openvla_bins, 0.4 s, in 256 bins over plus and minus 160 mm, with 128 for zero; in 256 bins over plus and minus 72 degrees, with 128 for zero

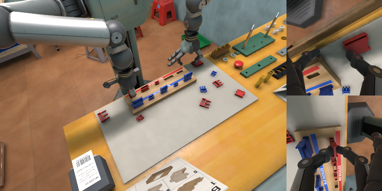R -61 -20 725, 5 46 89, -50 -76 42, 0, tips 0 -6 143, 23 80 144, 0 7 145, -23 87 141. L 245 -180 850, 15 58 80, 99 -2 -17, 54, tips 0 33 143, 23 -100 131, 0 -38 147, -23 -102 129. Base. Camera 646, -12 -58 -80

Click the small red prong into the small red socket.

128 128 128 128 128 128 0 128 128 128 128 126 129 128 128 128 128 128 128 134 121 123 128 128 128 134 128 133 129 128 128 128 128 128 128 128 128 128 128 128 128
